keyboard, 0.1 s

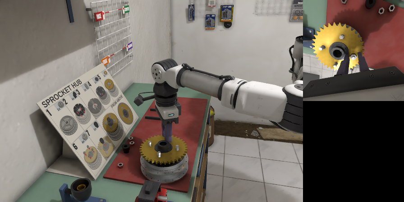R 27 451 693, 0 100 0, -21 0 98, 26. Base. Camera 558, -2 42 91, 100 5 0

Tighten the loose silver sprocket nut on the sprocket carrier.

> r3 z7
